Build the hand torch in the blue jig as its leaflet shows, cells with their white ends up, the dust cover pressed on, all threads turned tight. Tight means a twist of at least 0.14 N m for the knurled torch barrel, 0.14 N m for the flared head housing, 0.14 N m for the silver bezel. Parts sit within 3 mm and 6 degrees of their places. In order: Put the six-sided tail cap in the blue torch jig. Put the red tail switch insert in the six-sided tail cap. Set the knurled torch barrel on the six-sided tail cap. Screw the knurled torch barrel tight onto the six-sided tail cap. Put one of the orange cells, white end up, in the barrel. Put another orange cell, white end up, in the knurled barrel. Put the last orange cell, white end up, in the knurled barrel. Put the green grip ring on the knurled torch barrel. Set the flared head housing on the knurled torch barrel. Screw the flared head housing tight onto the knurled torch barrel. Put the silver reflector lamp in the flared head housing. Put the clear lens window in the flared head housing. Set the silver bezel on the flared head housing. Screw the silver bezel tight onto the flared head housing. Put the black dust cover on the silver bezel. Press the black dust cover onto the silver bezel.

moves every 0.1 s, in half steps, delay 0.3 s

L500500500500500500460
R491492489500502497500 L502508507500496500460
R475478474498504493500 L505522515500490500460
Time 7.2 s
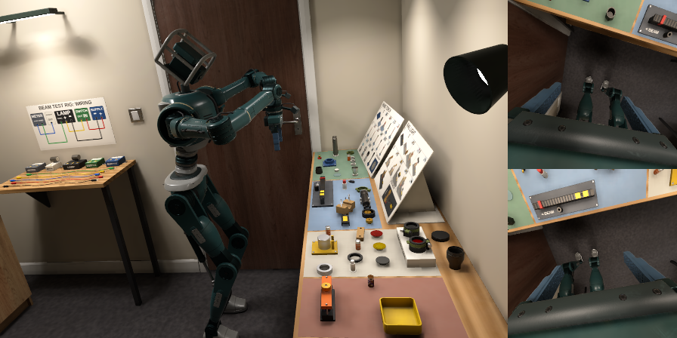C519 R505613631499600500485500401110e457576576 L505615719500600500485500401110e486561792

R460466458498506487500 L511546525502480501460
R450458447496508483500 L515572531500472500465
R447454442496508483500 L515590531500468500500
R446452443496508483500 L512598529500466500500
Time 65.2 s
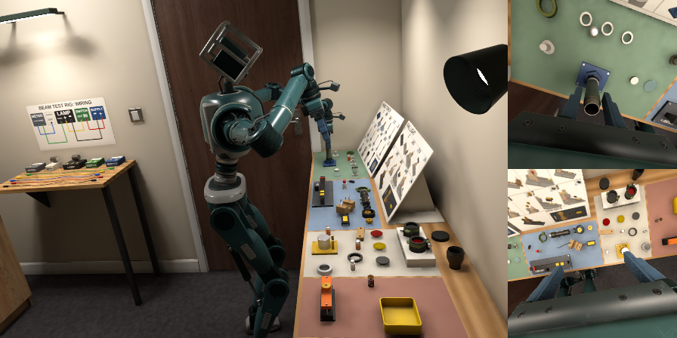C519 R545591571527596496487500401110e493572517 L572653735500600500495500400036e508579771

L548488509502486501500
L569514514502480501500
L582534517500474500500
L585548517500472500500
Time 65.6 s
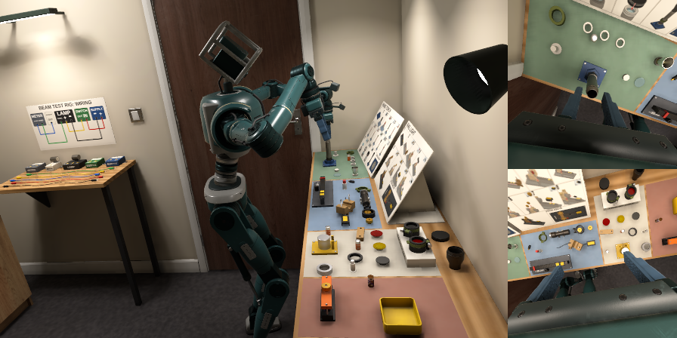C519 R545591571527596496487500401110e493572517 L574641736500600499499499400036e508576771

L581560516501472498500
L572570514501472498500
L561576512501472498500
L540572508501476498500
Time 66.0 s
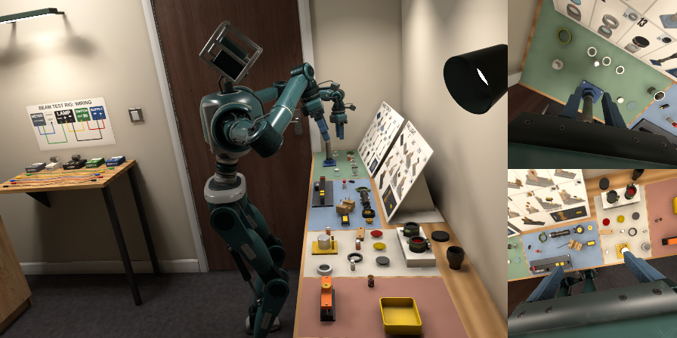C519 R545591571527596496486500401110e493572517 L590647739499600499517499401036e520579762

L520560504501482498500
L509534502
hold
L500500500
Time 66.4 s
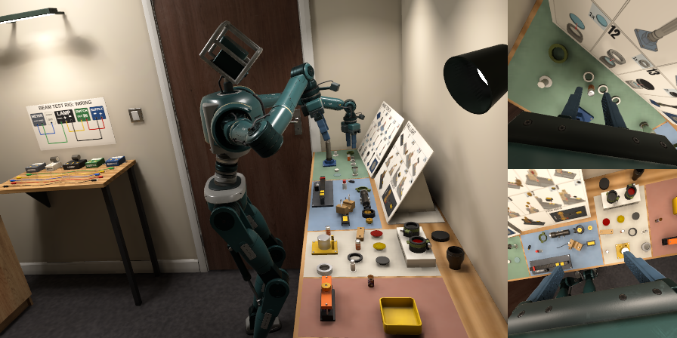C519 R545591571527596496486500401110e493572517 L603662741499600499536500407036e531588748

hold
hold
L481510494
L463518487
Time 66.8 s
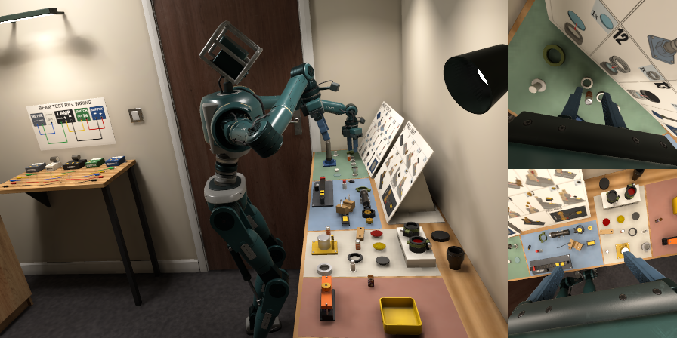C519 R545591571527596496487500401110e493572517 L604667741500600500540500408036e532591746

L468524488
L484524494
L494518498
hold
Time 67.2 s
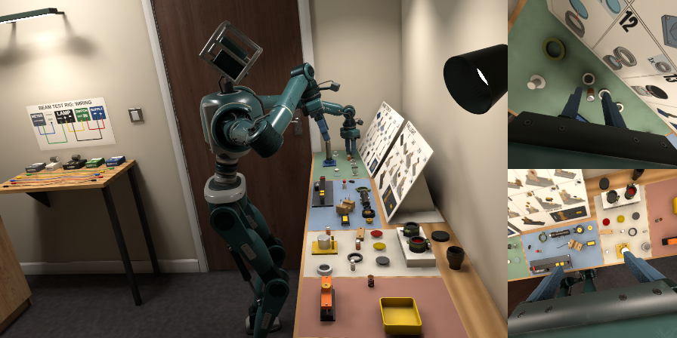C519 R545591571527596496487500401110e493572517 L600669740500600500539500408036e529591750

hold
L500500500500500500473
hold
hold
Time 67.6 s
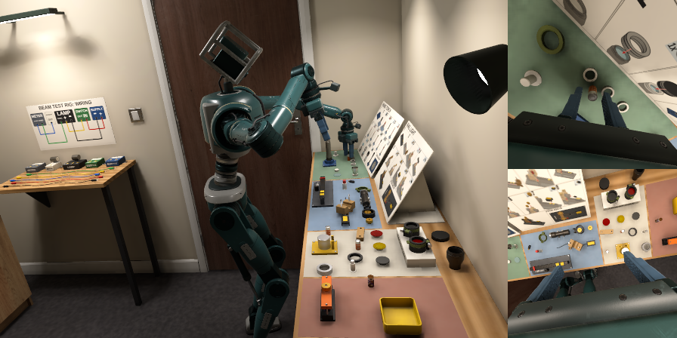C519 R545591571527596496486500401110e493572517 L598672739500600500539500408036e528592751

hold
hold
hold
hold
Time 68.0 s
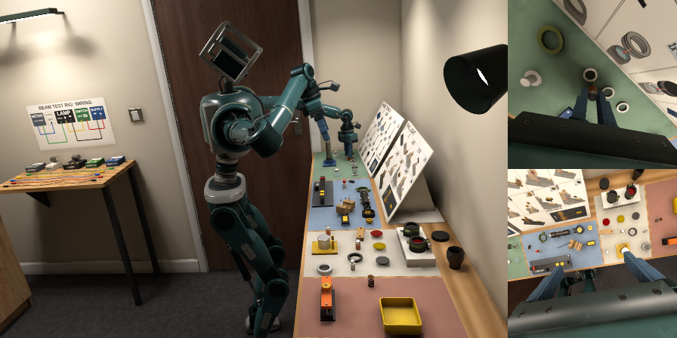C519 R545591571527596496486500401110e493572517 L598672739500600500540500408015e528592751

L500498500500500500494
L500498500500500500504
L500500500
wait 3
L498470499501506498500
L496438499501512498500e490460521
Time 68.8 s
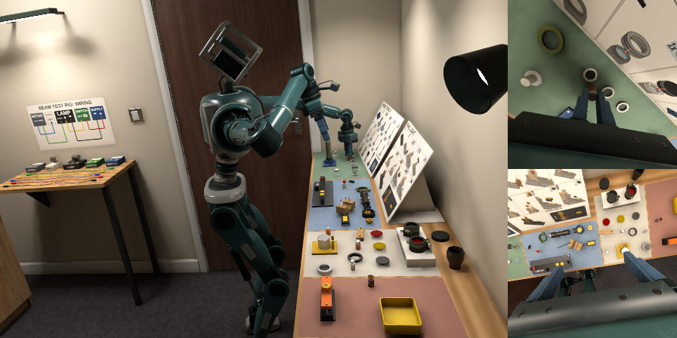C519 R545591571527596496486500401110e493572517 L598672739500600500540500408015e528592751

L488414498498520499500
L475404495499528502500
L462404492499532502500
L449410489500532500500
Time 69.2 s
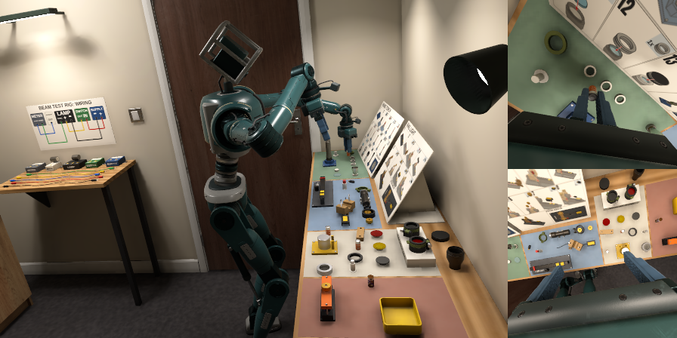C519 R545591571527596496487500401110e493572517 L597663739501600500534500406015e527588754

L435420487502532501500
L429434484500530503500
L441462486499522502500
L458486491499514502500
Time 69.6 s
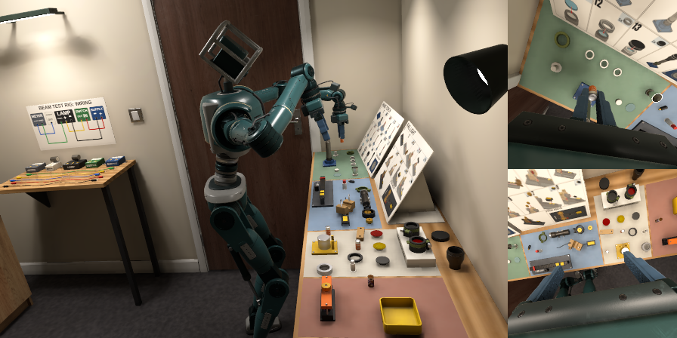C519 R545591571527596496487500401110e493572517 L588643737501600500511500401015e519578763

L478498495500508503500
hold
hold
hold
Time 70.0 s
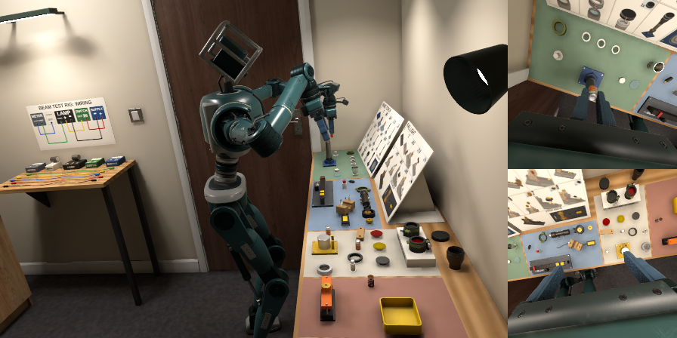C519 R545591571527596496486500401110e492572517 L577636735501600500496500400015e510575769

hold
L496500502
L490500502
L489500501498500499500
L489500501
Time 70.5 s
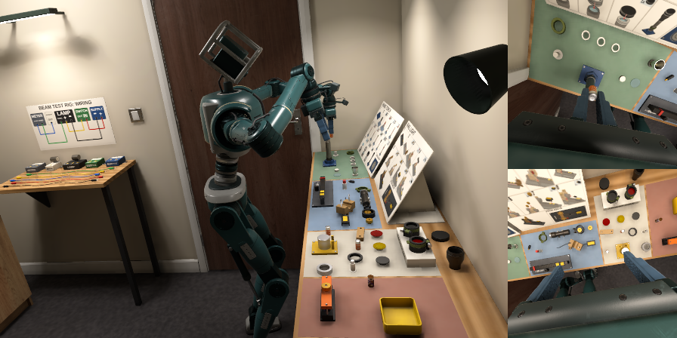C519 R545591571527596496486500401110e493572517 L577636734500600500495500400015e510575770

L489502501
L489502501
L487502502
L490504502
